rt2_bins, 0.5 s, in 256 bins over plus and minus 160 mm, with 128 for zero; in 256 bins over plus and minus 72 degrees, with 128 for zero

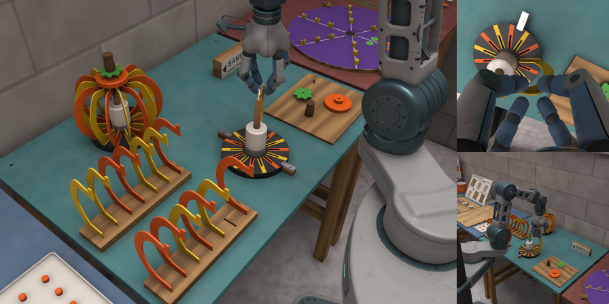R 424 -292 170, -2 1 -100, -66 -75 1, 23, tips 0 -21 158, 21 0 157, 0 21 157, -21 0 158. Base. Camera 249 542 748, 22 -70 -69, -95 -30 1

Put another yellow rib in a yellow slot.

0 159 166 175 127 126 152 219 128 128 128 128 128 128 128 128 128 128 128 128 128 128 128
